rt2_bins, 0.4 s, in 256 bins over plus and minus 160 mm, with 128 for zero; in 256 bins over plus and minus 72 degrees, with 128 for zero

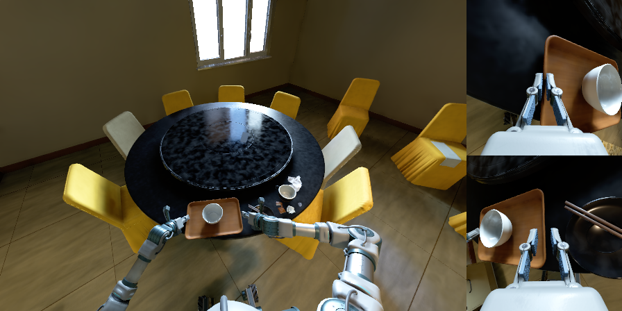R 484 -156 75, 65 29 -71, -4 -91 -42, 24. L 542 181 28, 62 -36 -70, -2 -90 44, 6. Base. Head -10 43. Camera 98 -14 893, 72 -13 -68, -17 -99 0

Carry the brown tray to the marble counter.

0 142 137 107 128 128 128 191 128 128 128 128 128 128 255 128 128 128 128 128
